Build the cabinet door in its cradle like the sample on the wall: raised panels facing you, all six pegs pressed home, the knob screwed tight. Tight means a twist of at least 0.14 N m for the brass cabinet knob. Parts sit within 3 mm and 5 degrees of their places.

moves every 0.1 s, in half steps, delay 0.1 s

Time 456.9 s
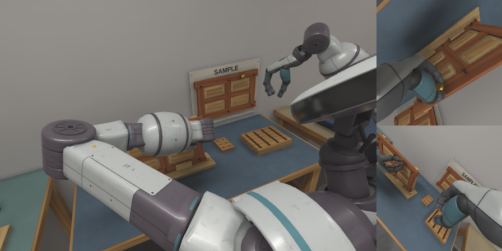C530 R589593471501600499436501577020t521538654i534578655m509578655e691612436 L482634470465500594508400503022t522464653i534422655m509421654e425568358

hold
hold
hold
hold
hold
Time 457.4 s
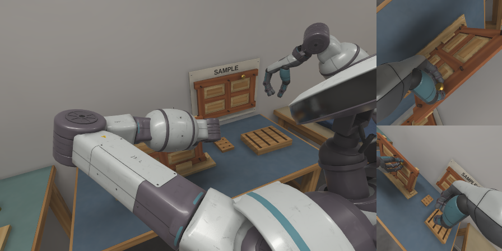C530 R588593471501600499436501577020t521538654i534578655m509578655e691612435 L482634470463500593519402508022t522464653i534422655m509421654e428566362

L502498501t499487496
hold
hold
hold
Lt500493498i499504499m500503499
L501498498499500502500t500499500i500501500m500501500
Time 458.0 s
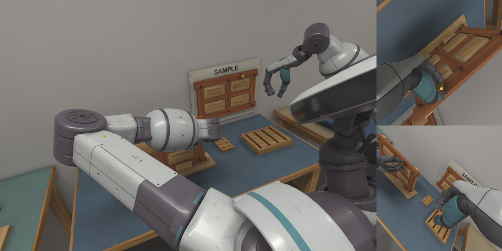C530 R588593471501600499436501577020t521538654i534578655m509578655e691612435 L482633470463501593519402508022t521464653i534422655m509420654e428566363

Lt500501500i500499500m500499500
L501498498501500498500
L501500498508500479500t500501500i500499500m500499500
L501500498518500455500t500501500
L499502497530502426500t500504500i500496500m500496500e437564415
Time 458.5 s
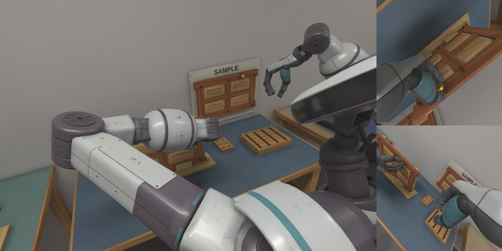C530 R589593471501600499436501577020t521538654i534578655m509578655e691612435 L482633470463501593510401505027t521466653i534419655m509418655e427567361

L497502496539502405500t500504500i499494499m500495499
L496500498540502402500i499494499m500496500
L496500498539504405500i500497500m500499500
L498502499537504413500i500500501e462594402
L498502499535504421500i500501500e478574424
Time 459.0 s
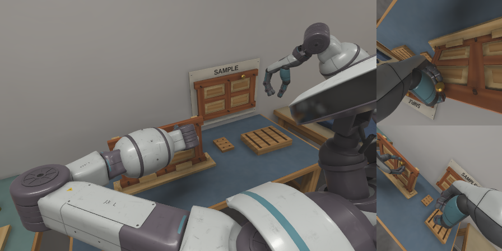C530 R588593471501600499436501577020t521538654i534578655m509578655e691612435 L482633470462501592436427475036t521469653i534412655m509413654e412589337

L501502498531504428500e485568436
L501502498529504434500e492572449
L501504498529502438500e498580459
L500504500528502440500e503588463
L502504501527502442500e509596469
